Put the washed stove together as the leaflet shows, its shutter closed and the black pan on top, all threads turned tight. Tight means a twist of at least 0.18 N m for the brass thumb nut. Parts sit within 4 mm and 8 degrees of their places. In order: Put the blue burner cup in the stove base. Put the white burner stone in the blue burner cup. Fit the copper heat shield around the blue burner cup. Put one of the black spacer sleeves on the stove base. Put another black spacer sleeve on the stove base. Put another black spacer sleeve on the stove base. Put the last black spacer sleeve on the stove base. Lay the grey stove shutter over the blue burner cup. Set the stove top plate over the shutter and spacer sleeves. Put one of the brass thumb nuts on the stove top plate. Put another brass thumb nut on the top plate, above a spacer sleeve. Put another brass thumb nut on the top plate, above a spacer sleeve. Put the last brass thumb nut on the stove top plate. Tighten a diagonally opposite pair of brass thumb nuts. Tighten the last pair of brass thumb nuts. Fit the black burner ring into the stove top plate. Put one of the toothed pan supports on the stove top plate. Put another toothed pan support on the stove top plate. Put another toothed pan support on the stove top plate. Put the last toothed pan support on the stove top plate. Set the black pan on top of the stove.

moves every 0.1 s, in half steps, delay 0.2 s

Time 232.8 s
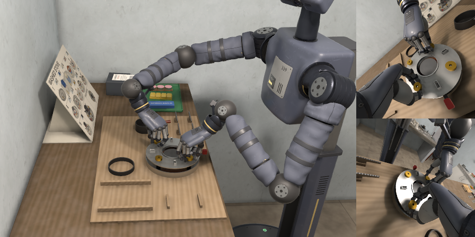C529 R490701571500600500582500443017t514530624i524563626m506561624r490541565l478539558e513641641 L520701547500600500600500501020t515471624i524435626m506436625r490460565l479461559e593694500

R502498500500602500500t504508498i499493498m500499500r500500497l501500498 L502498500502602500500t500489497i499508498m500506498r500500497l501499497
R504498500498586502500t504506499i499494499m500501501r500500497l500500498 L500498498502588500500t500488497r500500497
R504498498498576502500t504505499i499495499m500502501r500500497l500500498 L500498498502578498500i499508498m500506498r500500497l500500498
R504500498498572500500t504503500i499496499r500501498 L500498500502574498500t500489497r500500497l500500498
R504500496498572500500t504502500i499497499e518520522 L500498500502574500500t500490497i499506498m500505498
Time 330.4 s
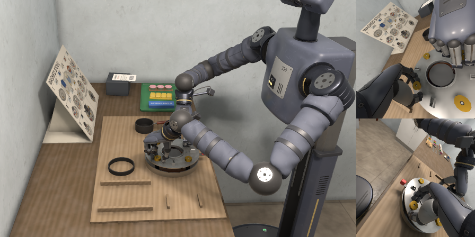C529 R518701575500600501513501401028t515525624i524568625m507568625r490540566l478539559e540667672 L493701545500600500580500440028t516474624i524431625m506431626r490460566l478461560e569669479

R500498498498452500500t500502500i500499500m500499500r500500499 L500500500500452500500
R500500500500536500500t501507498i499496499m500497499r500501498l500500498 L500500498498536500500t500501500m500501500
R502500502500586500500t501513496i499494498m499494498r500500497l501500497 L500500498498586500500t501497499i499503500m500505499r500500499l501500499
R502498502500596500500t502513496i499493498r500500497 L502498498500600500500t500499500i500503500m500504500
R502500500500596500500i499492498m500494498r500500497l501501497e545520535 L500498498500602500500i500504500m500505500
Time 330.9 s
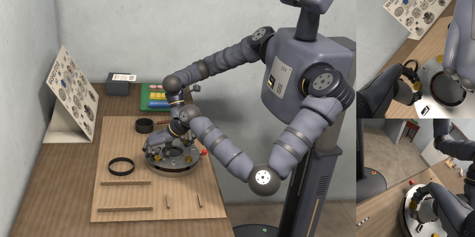C529 R517701575500600501539501408019t514530624i524564625m506563625r490540565l479539559e533665665 L493701545500600500594500466026t515472624i524430625m506430625r490460566l478461560e571674483

R502498498498596500500t503510497m500495498r500500497 L498500498500600500500t500501500i500501500m500501500
R502498498500596502500t503510498i499494499m500496499r500500497l500500498 L500500500502600498500t501494498i499503499m500503498r500499499l500500499
R502498498500600502500t503509498m500497499r500500497l500500498 L500500500502604498500t501488496i499506498m500506497r500500497l500500497
R500498498500602502500t503508498i499496499m500498499l500500498 L498498500502604500500t501487496i499506498
R500500496500602500500t503506499i499497499m500499499r499501497l500501498 L498498502502604500500t500487496m500506498r500500497l501500497
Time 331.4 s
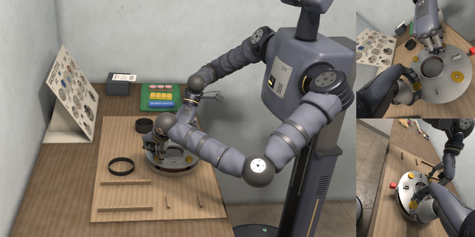C529 R518701575500600501451501413018t514530624i524563625m506562625r491540560l479540555e544671673 L493701545500600499526499404020t516469623i523434625m506434625r491460565l479461559e564663479

R500500496500602500500t503505499i499498499m500500499r499501498 L500498502500606500500i499506499r500500497
R500498496502600500500t503503500i500499500m500502501r499502500l500501500 L500498502500606500500l500500498
R500498496502582500500t503504499m500501501r500501502l500500502 L500496502500584500500i500505499r499500497l500500498
R500498498502542502500t503507499m500499500 L502496502500542500500
Rt502507498 Lt500486496r500499497l500499498
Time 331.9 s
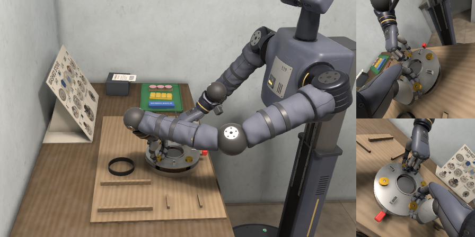C529 R518701575501600499401501489020t514527625i524562625m506563625r490542558l478541553e552688652 L492701545500600500434501425019t516469623i523435625m506435624r491460560l479461554e546651499

R500500498t501506499
Rt501504499m500501500r500500501
R500500498500482500500t501502500 L502498502498480502500t500492498i500502499m500503499
R500500500502442498500t501500500m500499500r500500499 L502500502498438502500t500499500i500501500m500501500r500500501l500500501
R500500500502412500500t501499500i500502500m500501500r500500499 L502500500500404500500t500501500i500498500m500499500
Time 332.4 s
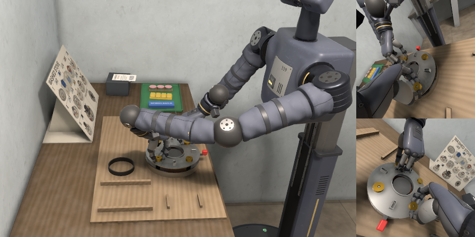C529 R518701574500600499400500498020t513527624i524562625m506562625r490542560l478541554e553690646 L492701545500600500428501431019t516469623i524436625m506435624r491459557l479460552e544648505

R502500500500404500500t500498500i500503500m500503500 L504500498500392500500t501502500i500496501m500497500e566552406
R502500502500404500500t499497500i500505500m500504500 L502500498500392500500t501503500i500495501m500496500
R500500502500404500500t500494500i500508500m500507500r500500501l500500501 L502500498500394500500t500507500i500494500m500494500r500501502l500501501
R500500502498406498500i500508500m500508500r500499503l500500502 L502500500500396502500t500507500r500502503l500501504
R500500502498408498500t501497500i500506500r500499505 L504500502500400502500i500497500r500502503e558558488
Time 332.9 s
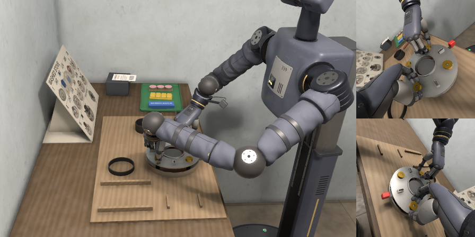C529 R518701575500600501432500426027t514524625i524566625m506566625r490542560l478541554e549679666 L493701545501600499510499401026t516473624i524431625m506431625r491459558l478460553e558660485

R500500500500406500500t501508500i500495500m500496501r500499505l501498504 L504502502502398500500t500496501i500504501m500504501r499499506l501500505e552574522
R498500500500404500500t501508500i500495500m500496501 L500502500500394500500t500496501i500504501m500509501
R498500502498404498500t500507500i500495500m500495500 L498500500500392500500t499495500i500506500m500504500
R498500500498404498500t500502500i500497500l500500501 L500500500500392500500t499495500i500506500
R498500498498428500500t500506498i500497499m500497499 L500500500498420500500t500496499i500503499m500503499
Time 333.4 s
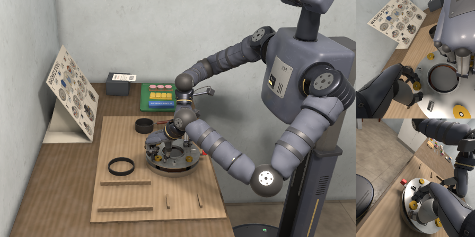C529 R518701575499600501515501401026t515527625i524568625m506568626r490540566l479539559e538665672 L493701545500600500589500454027t516474625i524432626m506432626r490460565l479461559e572674482

R500500500500498500500t501512496i499494498m500494498r500500497l500501498 L500502500498502500500t501492498i499505498m500505498r500500498l500500498
R502500500502564500500t501517495i499492498m500492497l501500497 L502502498498578500500t501487496i498507497m500508497r500500497
R502498498500588500500t501515496r500500497l501501497 L502500496498606500500t501487496i499507498r500500497l501500497
R502498498498590500500r500500497l501501498 L502500498500610500500t500487496i499508498m500507498r500500497e482458462
R500498500498588500500r500500497l500500498e539528516 L500498498502610498500m500508498r500500497l501500498
